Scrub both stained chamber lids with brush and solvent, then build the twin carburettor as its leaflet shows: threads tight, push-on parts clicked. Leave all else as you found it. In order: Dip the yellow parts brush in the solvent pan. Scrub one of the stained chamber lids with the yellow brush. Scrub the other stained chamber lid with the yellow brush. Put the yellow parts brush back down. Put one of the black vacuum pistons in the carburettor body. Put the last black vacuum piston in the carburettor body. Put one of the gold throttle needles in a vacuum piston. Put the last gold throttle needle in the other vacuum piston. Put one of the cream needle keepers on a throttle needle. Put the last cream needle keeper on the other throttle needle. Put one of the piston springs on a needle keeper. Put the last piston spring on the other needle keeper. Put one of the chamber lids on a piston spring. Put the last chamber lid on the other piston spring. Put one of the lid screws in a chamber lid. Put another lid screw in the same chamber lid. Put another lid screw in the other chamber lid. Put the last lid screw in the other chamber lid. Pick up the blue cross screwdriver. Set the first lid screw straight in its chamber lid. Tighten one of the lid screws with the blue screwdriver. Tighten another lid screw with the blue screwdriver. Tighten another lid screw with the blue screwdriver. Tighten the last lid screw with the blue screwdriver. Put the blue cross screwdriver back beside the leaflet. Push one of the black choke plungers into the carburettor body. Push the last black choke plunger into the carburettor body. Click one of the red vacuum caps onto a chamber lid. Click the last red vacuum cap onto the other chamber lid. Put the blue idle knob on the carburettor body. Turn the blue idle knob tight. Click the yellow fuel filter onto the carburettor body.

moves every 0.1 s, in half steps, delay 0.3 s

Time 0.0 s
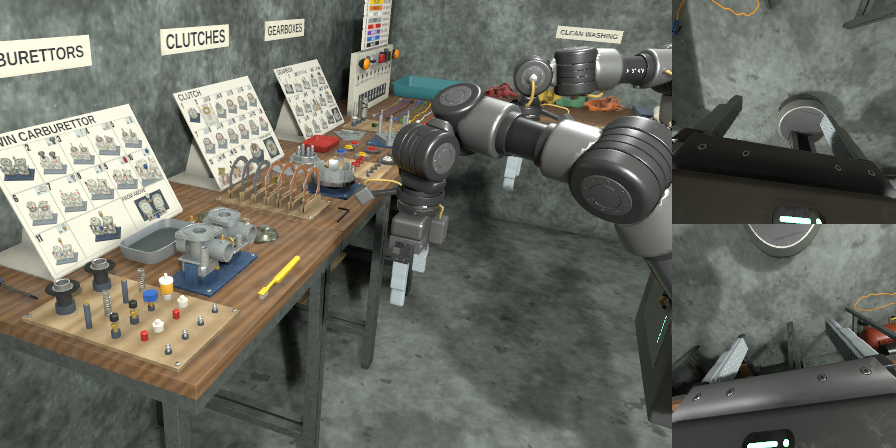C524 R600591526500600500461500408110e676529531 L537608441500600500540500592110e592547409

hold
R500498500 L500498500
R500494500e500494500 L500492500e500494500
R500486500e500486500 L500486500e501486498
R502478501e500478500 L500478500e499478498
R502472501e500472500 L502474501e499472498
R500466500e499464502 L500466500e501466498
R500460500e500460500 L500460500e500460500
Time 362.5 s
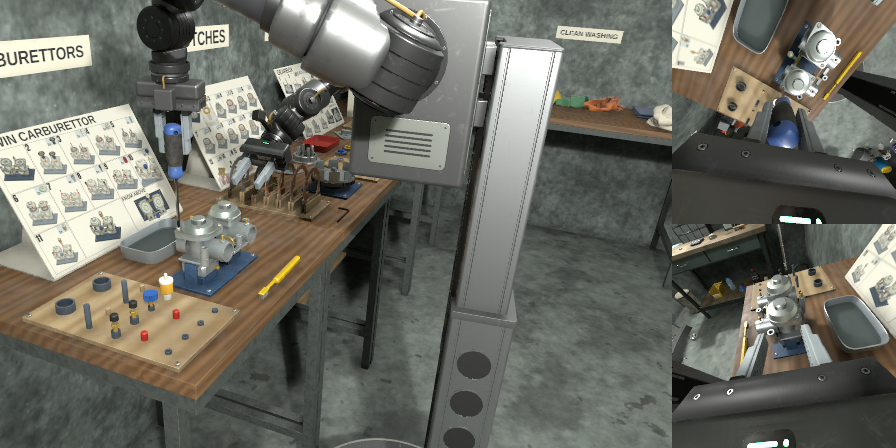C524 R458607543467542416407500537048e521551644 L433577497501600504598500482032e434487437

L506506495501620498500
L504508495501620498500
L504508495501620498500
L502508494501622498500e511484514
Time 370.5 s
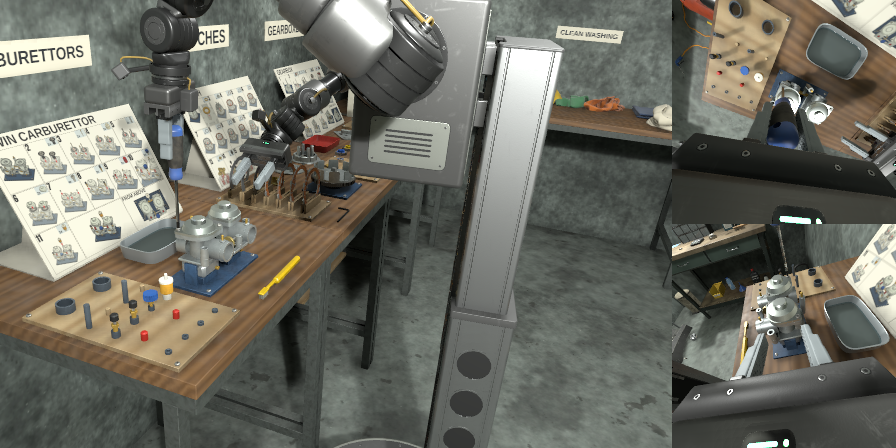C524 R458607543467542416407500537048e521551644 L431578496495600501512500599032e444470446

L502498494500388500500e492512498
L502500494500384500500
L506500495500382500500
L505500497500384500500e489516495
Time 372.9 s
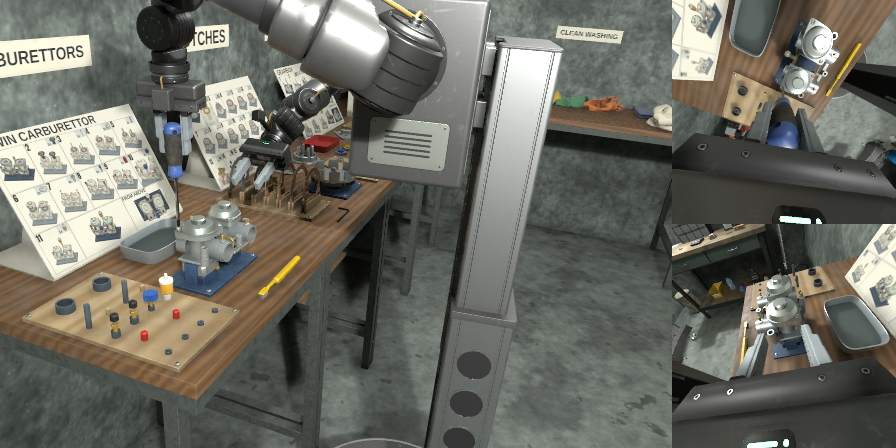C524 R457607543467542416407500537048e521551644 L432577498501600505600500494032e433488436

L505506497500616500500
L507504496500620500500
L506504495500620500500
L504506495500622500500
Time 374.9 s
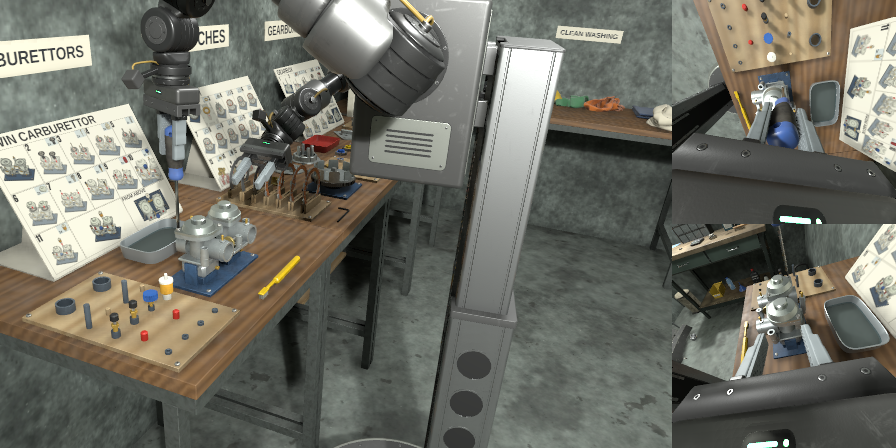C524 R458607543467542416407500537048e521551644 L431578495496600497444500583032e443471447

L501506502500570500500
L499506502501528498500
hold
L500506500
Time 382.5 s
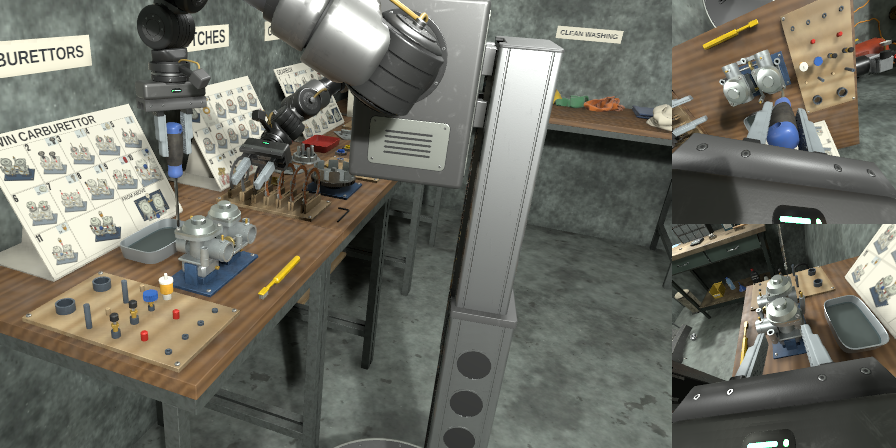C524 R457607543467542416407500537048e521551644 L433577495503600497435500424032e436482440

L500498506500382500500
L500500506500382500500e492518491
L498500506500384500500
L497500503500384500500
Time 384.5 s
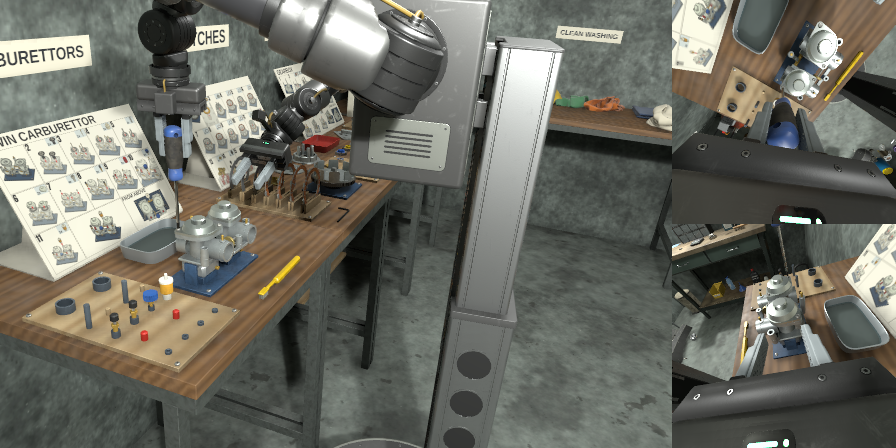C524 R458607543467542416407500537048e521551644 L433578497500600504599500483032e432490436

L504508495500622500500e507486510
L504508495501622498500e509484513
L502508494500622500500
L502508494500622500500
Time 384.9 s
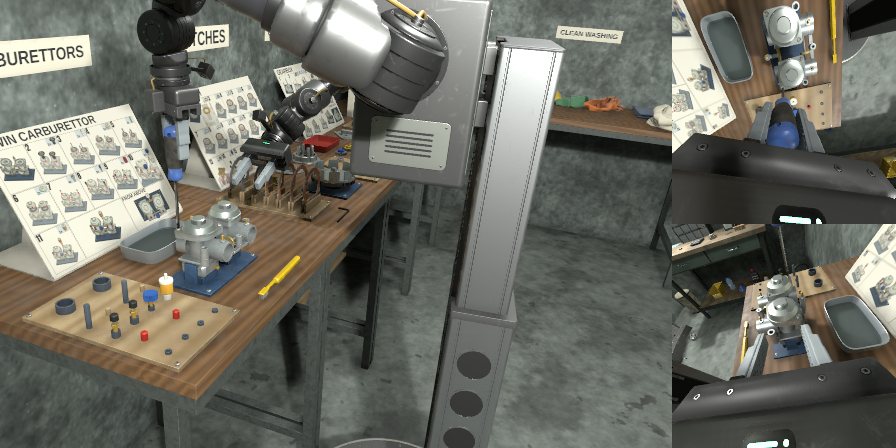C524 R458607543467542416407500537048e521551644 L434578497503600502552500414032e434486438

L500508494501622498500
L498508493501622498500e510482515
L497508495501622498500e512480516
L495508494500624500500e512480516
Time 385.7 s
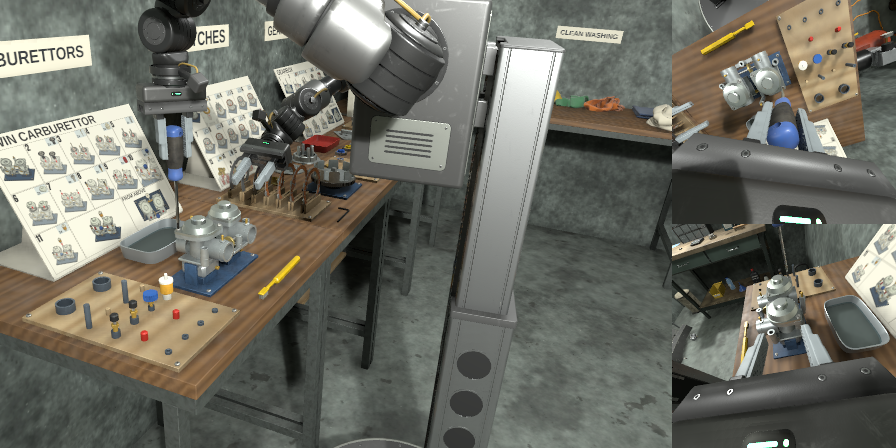C524 R458607543467542416407500537048e521551644 L433578494501600496406500465032e439477444

L495510503500622500500
L495510503501622498500
L494510505501622498500e495506496
L496510505501622498500
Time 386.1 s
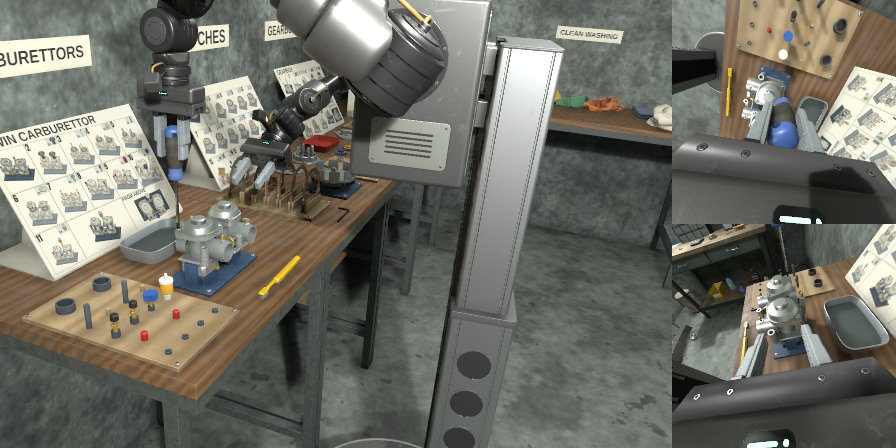C524 R458607543467542416407500537048e521551644 L432578495497600496413499550032e442473446

L498510506501622498500
L501510504501614498500
L501510502500574500500
hold
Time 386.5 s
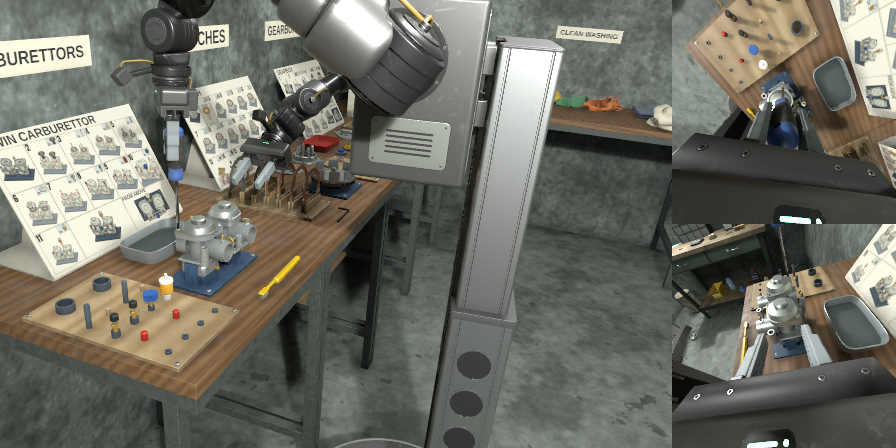C524 R458607543467542416407500537048e521551644 L431578496496600499483500599032e443472446

L500510500501506498500
hold
L500510500501502498500
hold
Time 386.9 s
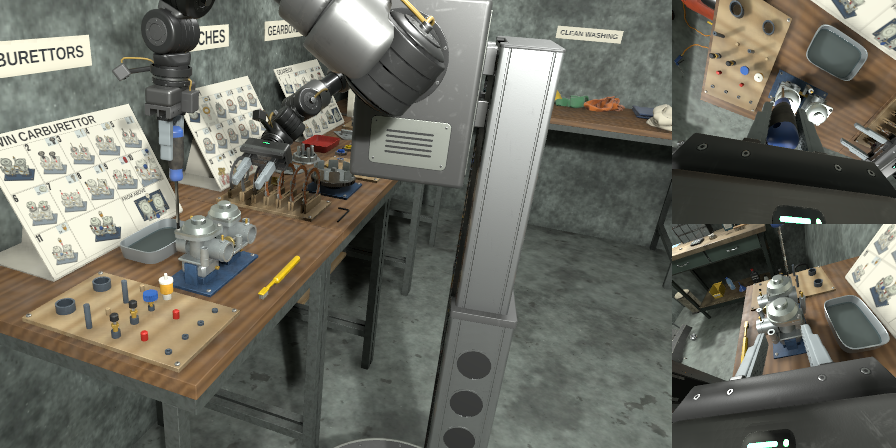C524 R458607543467542416407500537048e521551644 L431578496495600501515500599032e443471446

L500508500501498498500
L501500498501488498500
L501490498501470498500
L501488496500438500500
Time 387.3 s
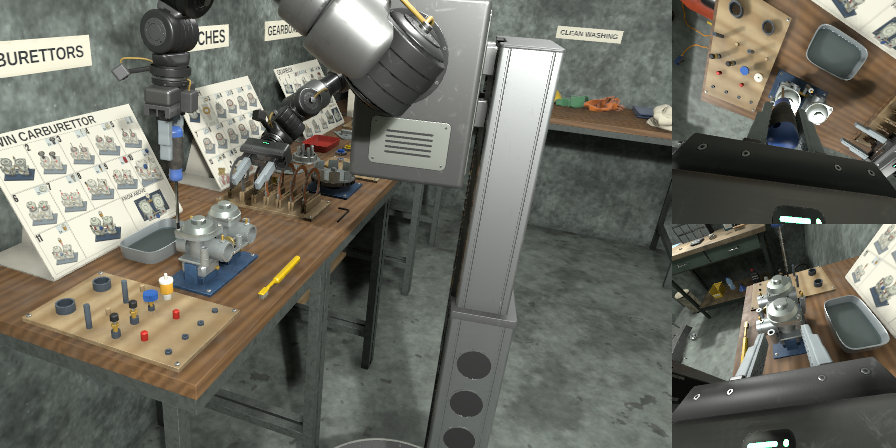C524 R458607543467542416407500537048e521551644 L431578496495600501515500599032e443471446

L502492494500410500500
L504498495500396500500e494510500
L503500497500394500500
L503500497500392500500
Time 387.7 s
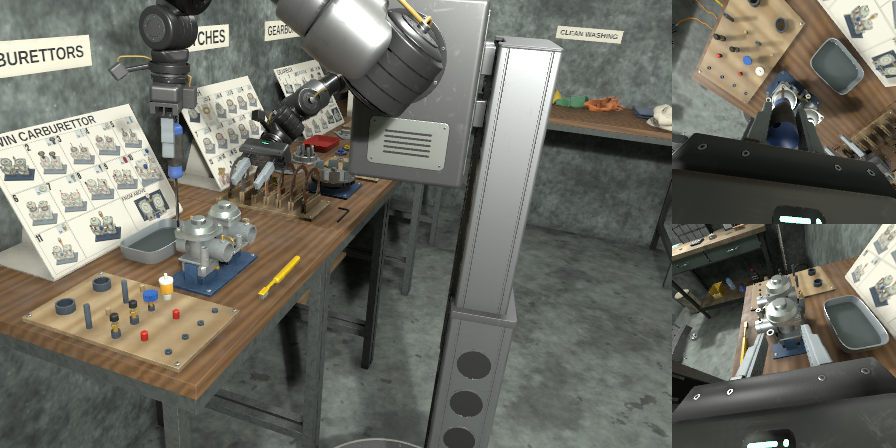C524 R457607543467542416407500537048e521551644 L431577495496600499473500596032e442472444

L505500497500394500500
L506500495500392500500e491514495
L507500498500392500500
L506500500500392500500
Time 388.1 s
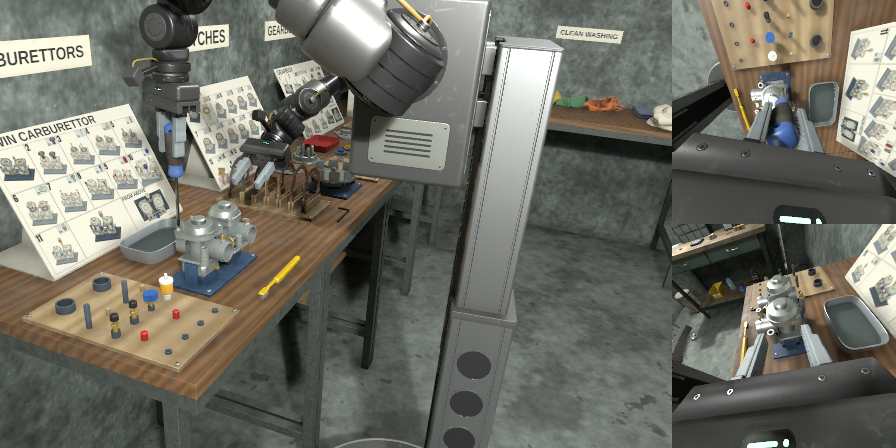C524 R457607543467542416407500537048e521551644 L432577495498600497413500550032e441475444

L506500502500392500500
L504500501500392500500e490516491
L506500502500392500500
L505498504500394500500
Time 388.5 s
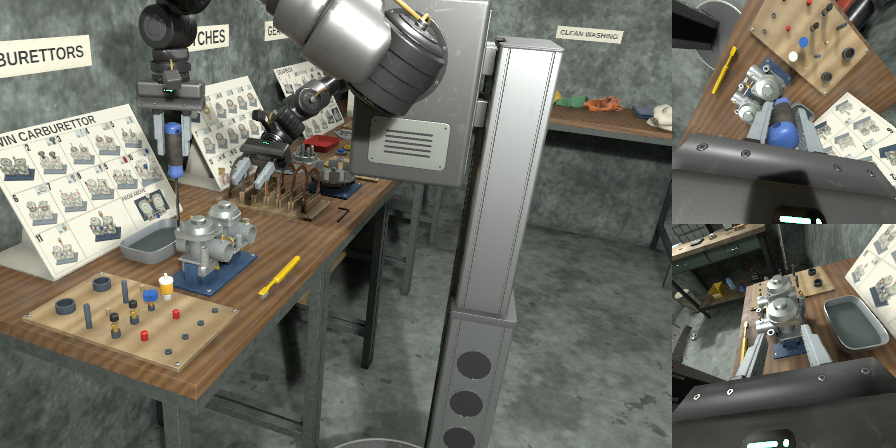C524 R458607543467542416407500537048e521551644 L433577495501600496403500474032e438479442

L505500504500392500500
L503500505500394500500e491518489
L503502505500400500500
L501504502500436500500
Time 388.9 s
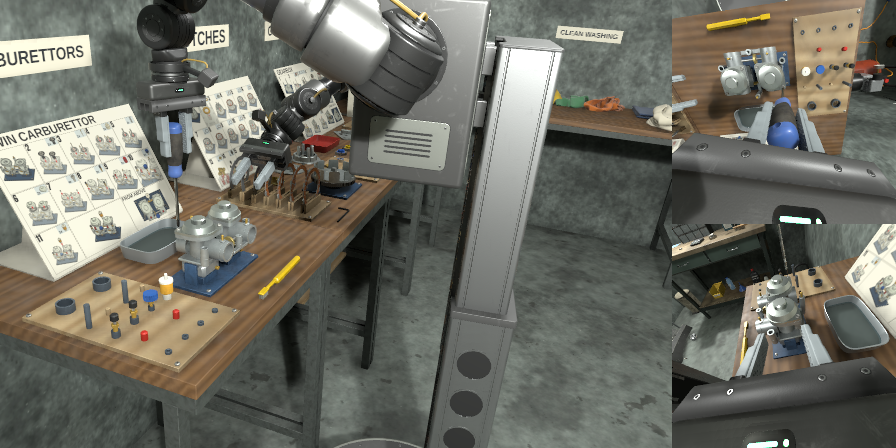C524 R458607543467542416407500537048e521551644 L434577495504600498451500413032e436483440

L500506500500476500500
L500508500
L500510500
L500506500500500500500
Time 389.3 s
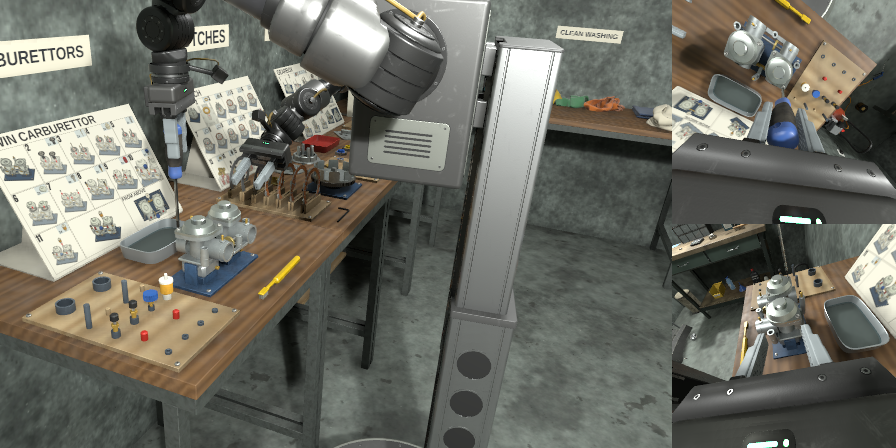C524 R457607543467542416407500537048e521551644 L434578496504600500496500400032e434485438

hold
hold
L499506496500548500500
L500508494500598500500e507484510
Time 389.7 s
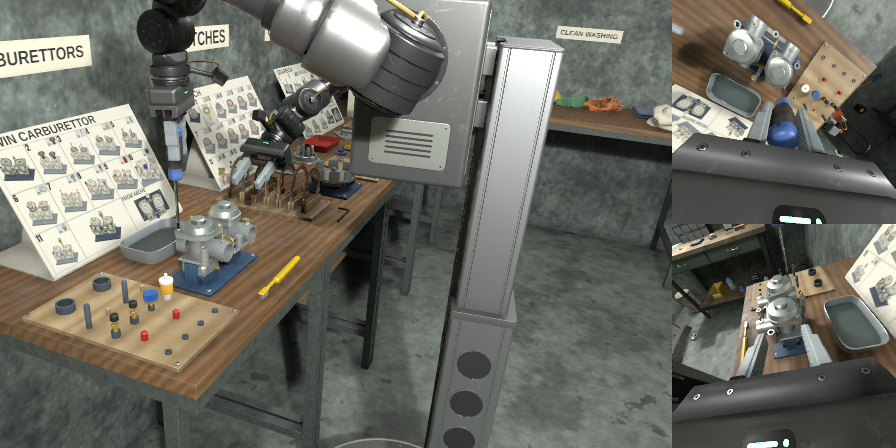C524 R458607543467542416407500537048e521551644 L434578496504600500496500400032e434486439

L498508493500620500500e511478514
L497508495500622500500e512480516
L495508496500622500500e511482514
L494508498501622498500e510484515
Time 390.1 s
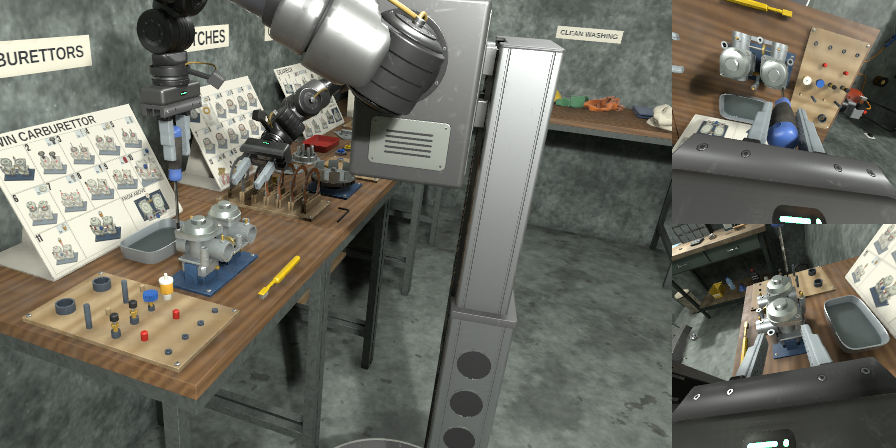C524 R458607543467542416407500537048e521551644 L434578495503600498445500417032e436483440

L492508498501622498500e511484514
L494508500500622500500
L496508501500622500500
L495508503500622500500
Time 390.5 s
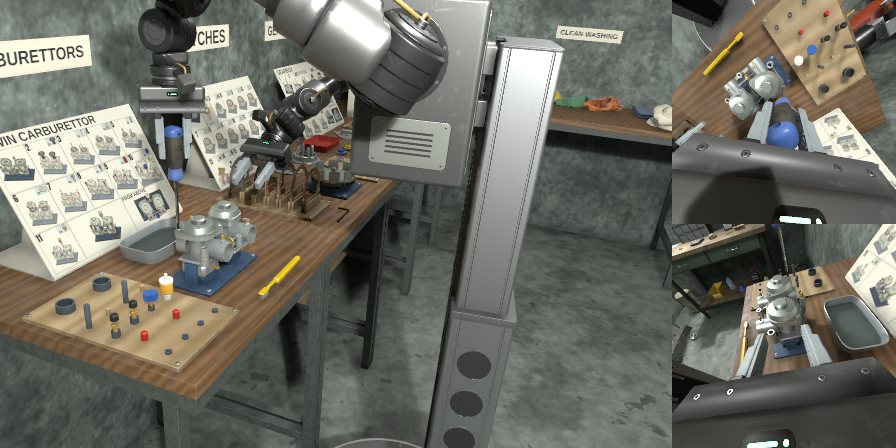C524 R458607543467542416407500537048e521551644 L432578494500600496401500488032e439478443

L494508505501620498500
L494508505501616498500e510486509
L497508503501574498500
L499508502500530500500
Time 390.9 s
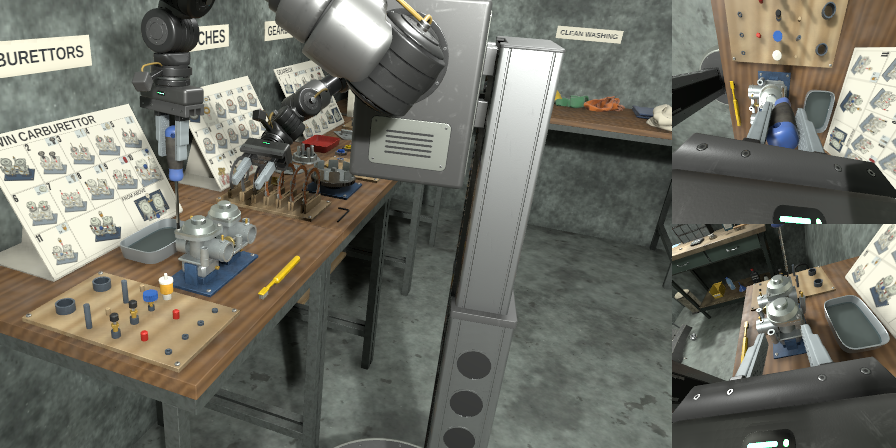C524 R458607543467542416407500537048e521551644 L431578495497600497427500568032e441475445

hold
hold
L501498498501488498500
L501490498501470498500
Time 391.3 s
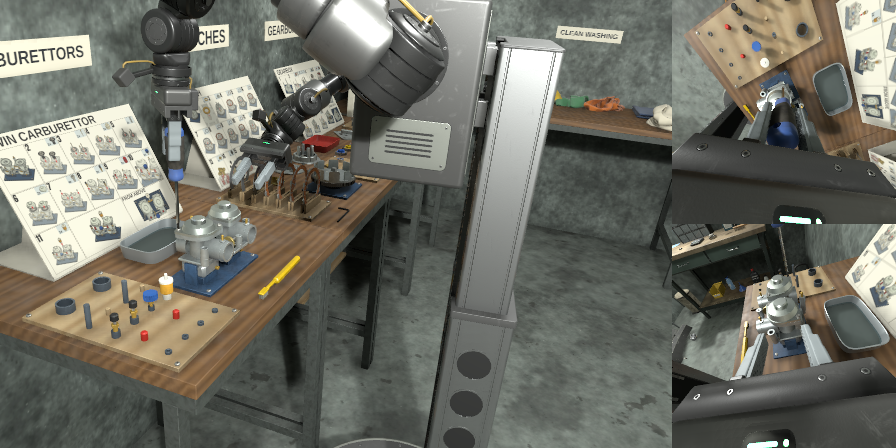C524 R458607543467542416407500537048e521551644 L431578495496600498453500588032e442473446

L503488497501438498500
L506494495500410500500
L507498496500396500500
L505500497500394500500e491514495
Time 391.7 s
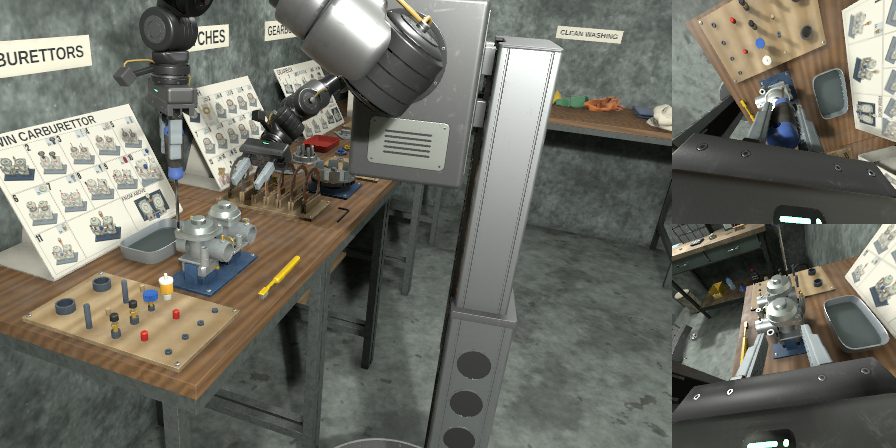C524 R457607543467542416407500537048e521551644 L431577495497600497433500574032e442473445

L504500499500394500500
L504500499500392500500
L506498502500392500500
L506500502500394500500
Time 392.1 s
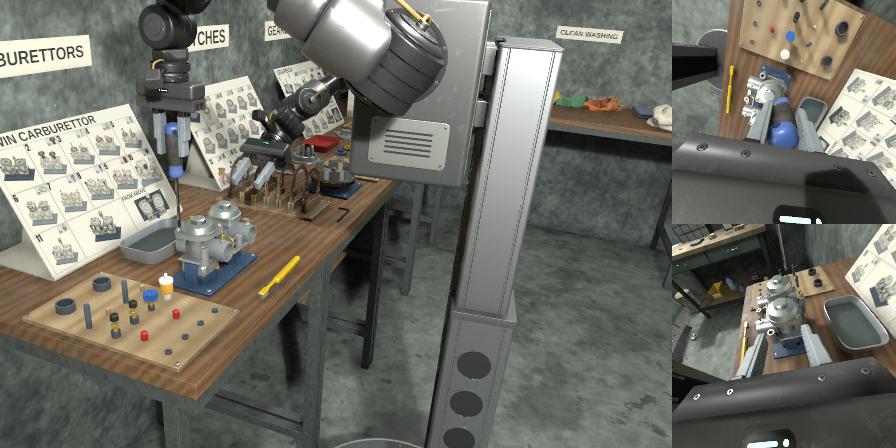C524 R457607543467542416407500537048e521551644 L432577494500600496400501507032e439477443

L506500502498394499500e492514493
L505500504498394499500
L505498506500392500500
L503500505500392500500
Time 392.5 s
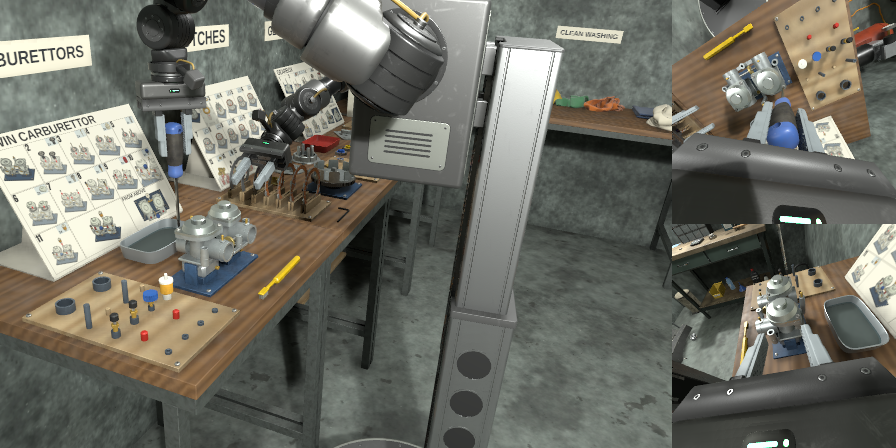C524 R457607543467542416407500537048e521551644 L433577495503600497424501435032e437481441

L501500504500392500500e492518491
L501500504500392500500
L500500506500390500500
L498500506500398500500
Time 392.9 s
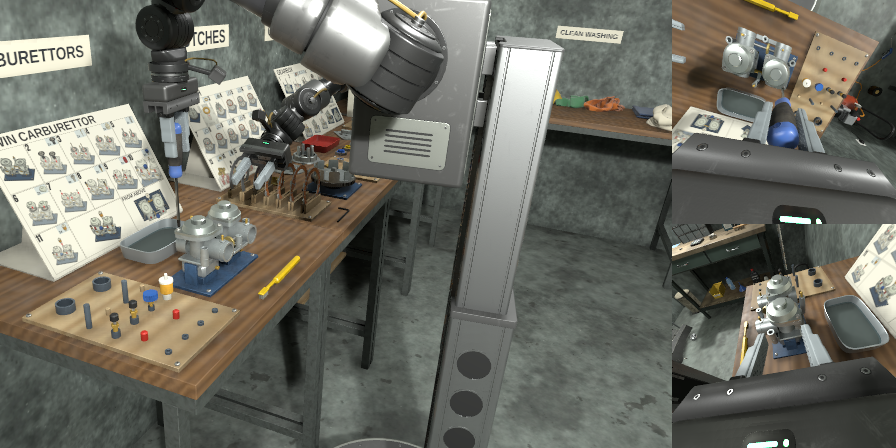C524 R457607543467542416407500537048e521551644 L434577496505600500492500400032e435485438

L497504503498436499500
L500508500498476499500
L502510501500496500500
L502508501
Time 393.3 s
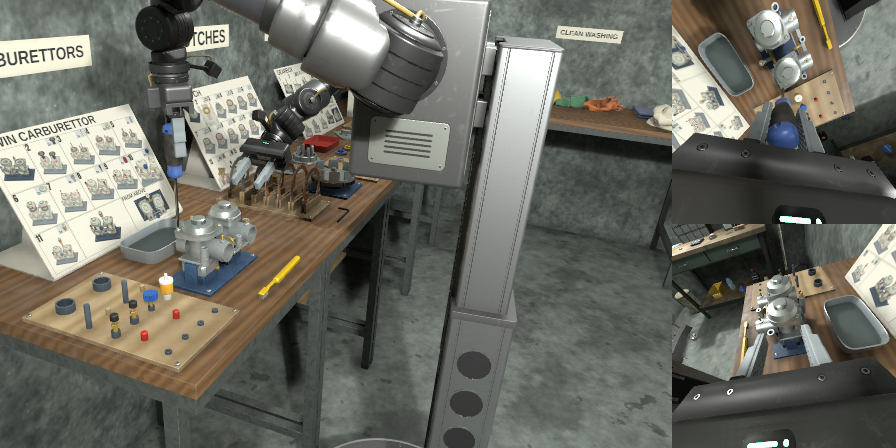C524 R458607543467542416407500537048e521551644 L434577497504600503556500417032e433489437

L501506498
hold
hold
hold
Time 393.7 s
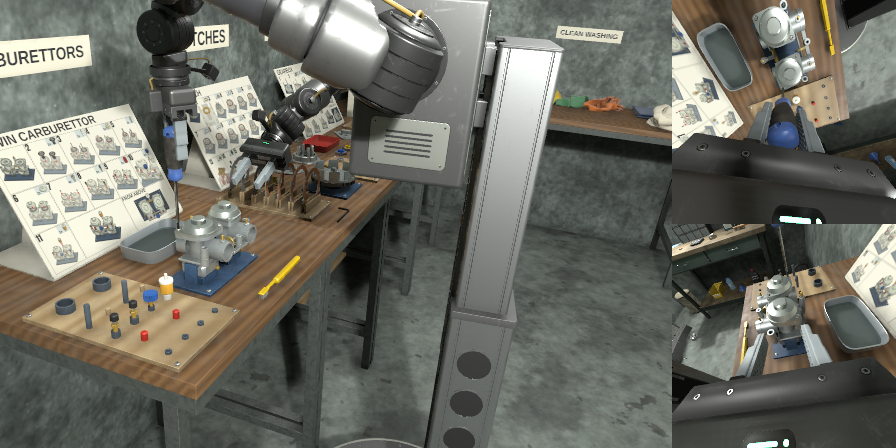C524 R458607543467542416407500537048e521551644 L434578497503600503557500418032e433489437

hold
L502506499500548500500e504490507
L504508495500598500500
L502508494500620500500
L500508494500620500500e509482513
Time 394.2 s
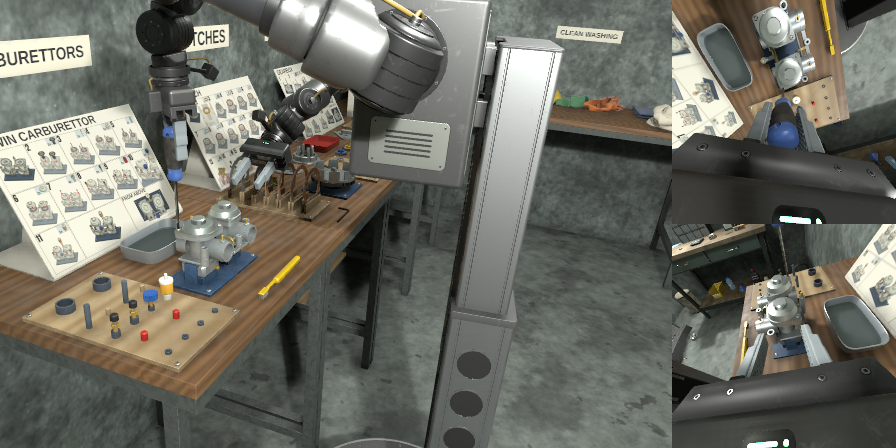C524 R458607543467542416407500537048e521551644 L434578497504600503555500416032e433489437

L498508493501620498500e510480515
L498508493501622498500e511480514
L497508495500624500500e510482515
L495508496500624500500e510484515
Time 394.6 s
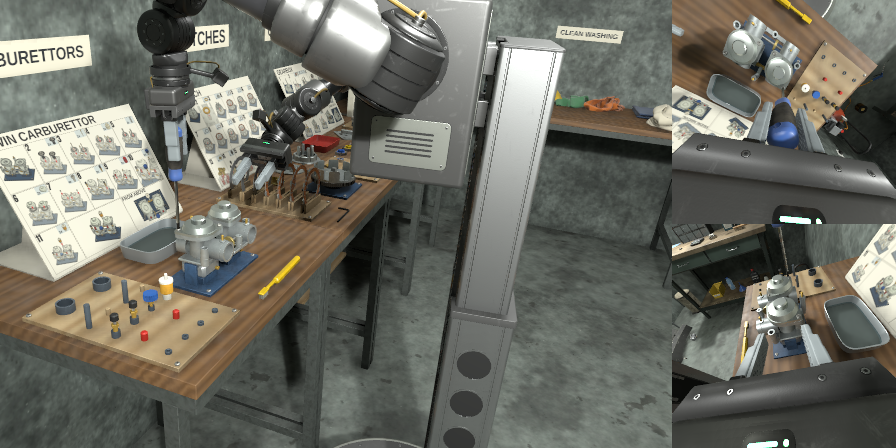C524 R458607543467542416407500537048e521551644 L434578496504600499474500403032e435484440

L494508498500624500500e511484514
L494508498501624498500e511484512
L494508500500626500500e511482512
L494508500500618500500e509486511
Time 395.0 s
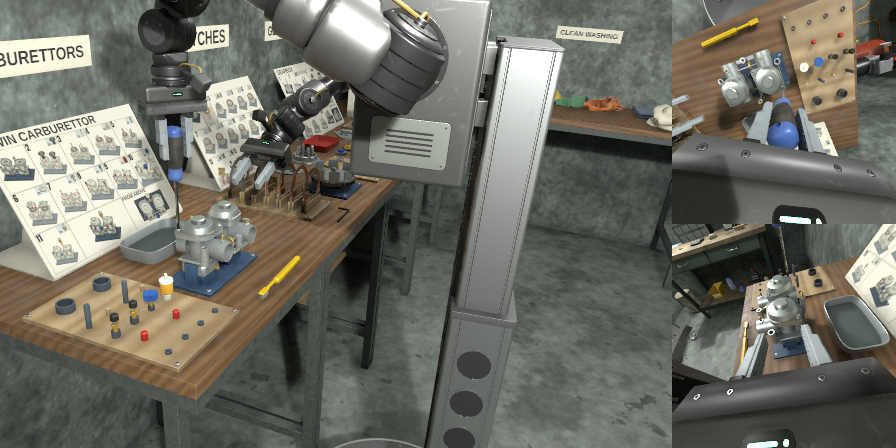C524 R458607543467542416407500537048e521551644 L433578495502600496410500456032e438480442

L496508501501578498500e505492506
hold
L500508500500512500500
L502508501500508500500
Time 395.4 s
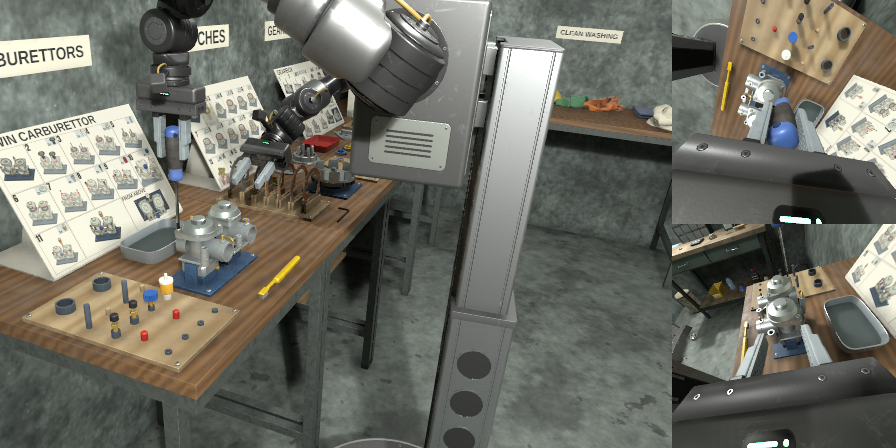C524 R458607543467542416407500537048e521551644 L432578494498600496406500535032e440476444

hold
L500506500500506500500
L500498500501494498500
L502490501501474498500
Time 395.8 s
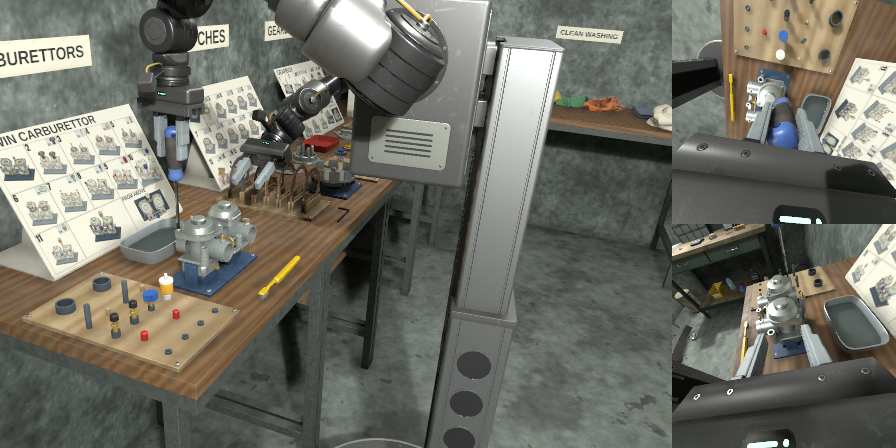C524 R458607543467542416407500537048e521551644 L432578494498600496408500540032e440476444

L504488499500440500500
L506492500500410500500
L506498500500396500500
L504500499500394500500e491514489
